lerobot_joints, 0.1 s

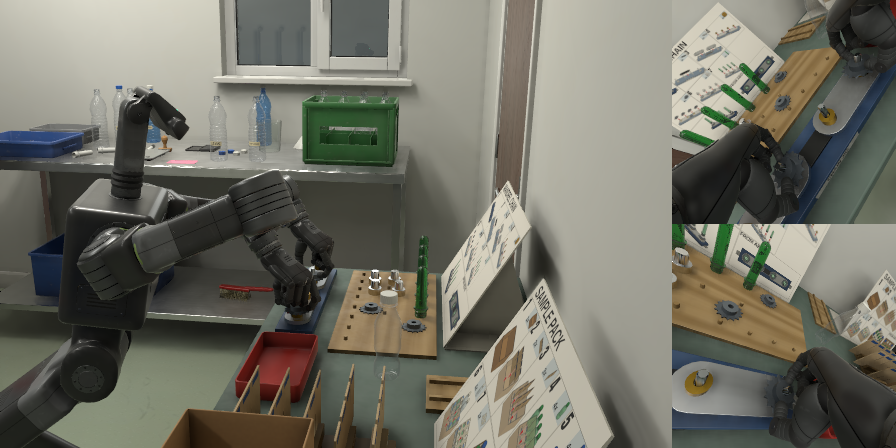R joints 128 23 -109 129 -99 97 -42, 407 -100 892, 0 -1 -100, 80 -60 1, 13, tips 17 27 107, 17 66 108, 6 45 63, -10 43 56, -22 42 51. L joints 76 43 -53 123 65 -85 32, 464 101 892, 0 0 -100, -78 62 0, 13, tips 17 -27 107, 18 -65 108, 7 -45 62, -10 -43 56, -22 -42 51. Torso joints 178. Base. Camera 310 -1473 1475, 13 95 -27, 99 -13 1
{"right_j1.pos": 128.2, "right_j2.pos": 23.0, "right_j3.pos": -108.8, "right_j4.pos": 128.8, "right_j5.pos": -98.5, "right_j6.pos": 96.8, "right_j7.pos": -41.7, "right_grip.pos": 14, "right_thumb_x.pos": 16.9, "right_thumb_y.pos": 26.7, "right_thumb_z.pos": 106.6, "right_index_x.pos": 17.3, "right_index_y.pos": 65.5, "right_index_z.pos": 108.2, "right_middle_x.pos": 6.2, "right_middle_y.pos": 44.8, "right_middle_z.pos": 62.5, "right_ring_x.pos": -10.0, "right_ring_y.pos": 43.1, "right_ring_z.pos": 55.7, "right_little_x.pos": -21.8, "right_little_y.pos": 41.7, "right_little_z.pos": 51.1, "left_j1.pos": 75.8, "left_j2.pos": 42.5, "left_j3.pos": -53.1, "left_j4.pos": 123.1, "left_j5.pos": 64.7, "left_j6.pos": -84.7, "left_j7.pos": 31.5, "left_grip.pos": 14, "left_thumb_x.pos": 17.0, "left_thumb_y.pos": -26.7, "left_thumb_z.pos": 106.9, "left_index_x.pos": 17.7, "left_index_y.pos": -65.0, "left_index_z.pos": 108.0, "left_middle_x.pos": 6.6, "left_middle_y.pos": -45.1, "left_middle_z.pos": 62.4, "left_ring_x.pos": -10.0, "left_ring_y.pos": -42.6, "left_ring_z.pos": 56.1, "left_little_x.pos": -21.9, "left_little_y.pos": -42.1, "left_little_z.pos": 50.9, "t1.pos": 177.7, "forward.pos": 0.0, "left.pos": 0.0, "turn_left.pos": 0.0}

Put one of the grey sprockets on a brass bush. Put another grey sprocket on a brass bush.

{"right_j1.pos": 128.2, "right_j2.pos": 23.0, "right_j3.pos": -108.8, "right_j4.pos": 128.8, "right_j5.pos": -98.5, "right_j6.pos": 96.8, "right_j7.pos": -41.7, "right_grip.pos": 0, "right_thumb_x.pos": 17.6, "right_thumb_y.pos": 34.0, "right_thumb_z.pos": 102.8, "right_index_x.pos": 18.6, "right_index_y.pos": 55.1, "right_index_z.pos": 103.5, "right_middle_x.pos": 6.2, "right_middle_y.pos": 44.8, "right_middle_z.pos": 62.4, "right_ring_x.pos": -10.2, "right_ring_y.pos": 42.9, "right_ring_z.pos": 55.6, "right_little_x.pos": -21.3, "right_little_y.pos": 41.3, "right_little_z.pos": 51.5, "left_j1.pos": 75.8, "left_j2.pos": 42.6, "left_j3.pos": -53.1, "left_j4.pos": 123.1, "left_j5.pos": 64.7, "left_j6.pos": -84.7, "left_j7.pos": 31.5, "left_grip.pos": 0, "left_thumb_x.pos": 16.6, "left_thumb_y.pos": -33.6, "left_thumb_z.pos": 102.9, "left_index_x.pos": 19.5, "left_index_y.pos": -56.2, "left_index_z.pos": 104.3, "left_middle_x.pos": 6.6, "left_middle_y.pos": -45.2, "left_middle_z.pos": 62.4, "left_ring_x.pos": -10.3, "left_ring_y.pos": -42.0, "left_ring_z.pos": 56.4, "left_little_x.pos": -21.6, "left_little_y.pos": -42.1, "left_little_z.pos": 50.7, "t1.pos": 177.7, "forward.pos": -0.1, "left.pos": 0.1, "turn_left.pos": 0.0}
